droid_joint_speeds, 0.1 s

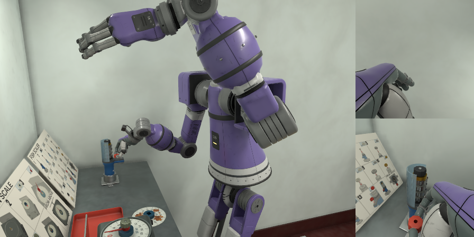R joints 8 17 -1 130 -23 -103 96, 388 -333 169, 50 1 -87, 0 -100 -1, 12, tips 18 28 107, 18 64 108, 7 45 63, -11 43 56. L joints 97 56 -31 91 -95 77 -101, 508 247 677, 32 -86 -40, -93 -36 3, 96, tips 15 12 123, 21 -106 124, 4 -106 125, -13 -107 122. Torso joints 530. Base. Camera 629 865 648, -42 -88 -24, -90 43 -1

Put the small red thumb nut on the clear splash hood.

[-0.61, 0.22, 0.69, 0.28, 0.46, 0.37, -0.10, 1.00, 0.000, 0.000, 0.000, 0.000, 0.000, 0.000, 0.000, 0.000, 0.000, 0.000, 0.000, 0.000, 0.01, 0.00, 0.00, -0.01, 0.01, 0.00, -0.01, 0.00, 0.000, 0.000, 0.000, 0.000, 0.000, 0.000, 0.000, 0.000, 0.000, 0.000, 0.000, 0.000, -0.002, 0.000, 0.000, 0.00]
